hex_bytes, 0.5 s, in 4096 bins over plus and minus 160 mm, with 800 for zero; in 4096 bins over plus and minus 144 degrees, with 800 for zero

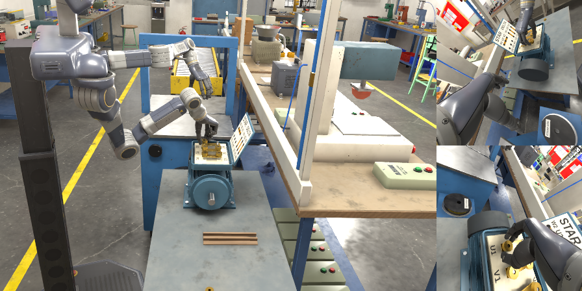R -28 637 1420, 0 100 -1, 58 1 81, 30, tips 15 25 124, 24 69 125, 6 70 125, -10 40 62, -21 40 56. L -75 539 1748, 0 100 0, -67 0 74, 96, tips 15 12 123, 21 -106 124, 4 -106 125, -13 -107 122, -28 -104 102. Base. Camera 1631, 2 42 91, 100 -5 0

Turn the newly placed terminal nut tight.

7F37FB7EF7FD7FD629CF18128607FC7FB7B27F480079F7F48047FC8327FA7FE8247FB7FC802800800800000800800800800800800800800800800800800800800800800800800
